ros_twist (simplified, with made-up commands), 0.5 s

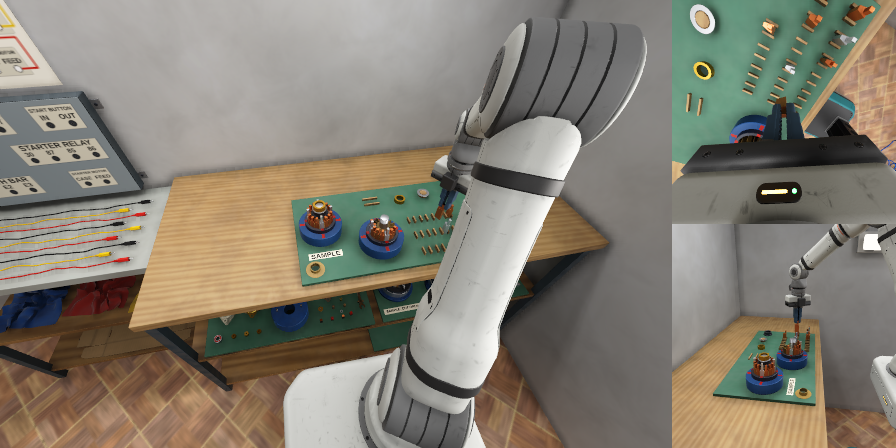R 492 -253 151, 0 0 -100, -84 -54 0, 6. Base. Camera 1 137 680, 66 -11 -74, -17 -99 0

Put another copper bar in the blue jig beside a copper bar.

twist: {linear: {x: -0.013, y: 0.205, z: 0.005}, angular: {x: 0.00, y: -0.01, z: 1.08}}
gripper: {position: 0.001}
cmd_vel: {linear: {x: 0.000, y: 0.000}, angular: {z: 0.000}}
